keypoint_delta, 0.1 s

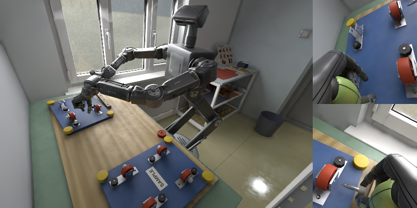R -405 504 920, -22 95 -21, -69 0 72, 5, tips 15 33 124, 16 60 125, 7 45 63, -10 42 56, -22 42 51. L -368 487 674, 0 100 0, 93 0 -37, 14, tips 15 -26 124, 15 -67 125, 6 -44 74, -9 -40 66, -21 -39 59. Base. Camera 565, 4 52 85, 100 -8 0

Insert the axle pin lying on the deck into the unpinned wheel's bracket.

R504504502483494492490494486t502510498i501491498m500500500r500500500l501499500 L500522501504501497496501501t500500500i500500500m500500500r500500500l500500501 B500500500
